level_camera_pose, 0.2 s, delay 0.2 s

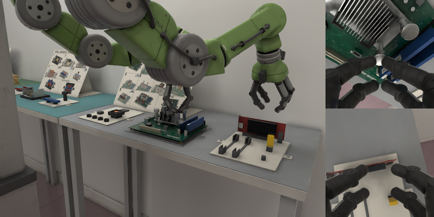R 337 172 741, 30 90 30, 71 0 -71, 30, tips 18 -23 147, 18 23 147, -18 23 147, -18 -23 147. L 57 226 856, 2 97 -25, 100 0 9, 6, tips 18 9 144, 18 -12 145, -18 -8 144, -18 10 145. Base. Camera 1192, 0 25 97, 100 -1 0
R584543435530590530571500429030t500500500i500500500m500500500r500500500 L514557464502597475600500509006t500500500i500500500m500500500r500500500 B500500500

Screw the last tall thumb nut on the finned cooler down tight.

Rt500499500i500501500 L511557465480597485562500422003t500503502i500502500m500498500
